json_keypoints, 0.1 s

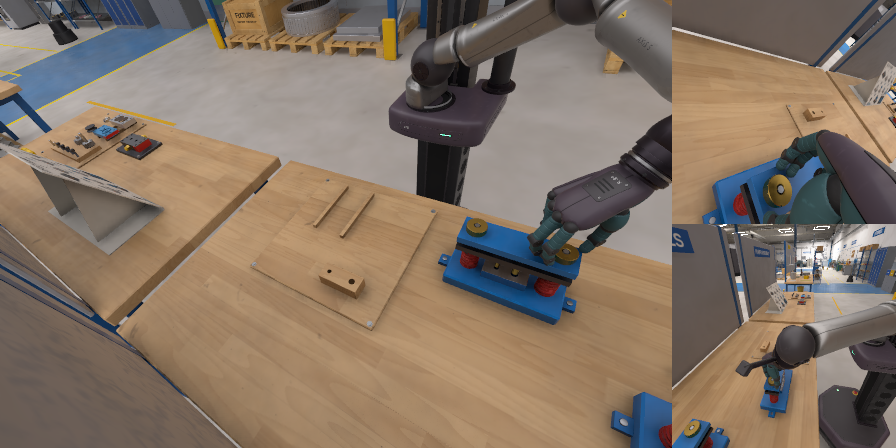R 504 410 134, 0 0 -100, 65 -76 0, 46, tips 14 16 124, 24 77 125, 6 77 126, -10 40 65, -22 40 57. Base. Camera 905 339 575, -48 -48 -73, -56 81 -17
{"arm": {"points": [503.7, 410.1, 254.2, 482.2, 434.9, 134.2, 525.1, 385.3, 134.2], "thumb": [14.1, 16.4, 124.3], "index": [23.8, 76.7, 125.1], "middle": [5.7, 77.3, 125.6], "ring": [-9.9, 40.1, 64.8], "little": [-22.0, 40.0, 57.3]}, "base": [0.0, 0.0, 0.000]}

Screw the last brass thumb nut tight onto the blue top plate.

{"arm": {"points": [502.6, 410.1, 272.2, 481.0, 434.6, 152.2, 524.1, 385.4, 152.3], "thumb": [14.3, 16.7, 124.3], "index": [24.2, 77.2, 125.1], "middle": [5.7, 78.1, 125.6], "ring": [-10.1, 40.5, 65.5], "little": [-21.7, 39.9, 58.1]}, "base": [-0.2, 0.0, 0.000]}
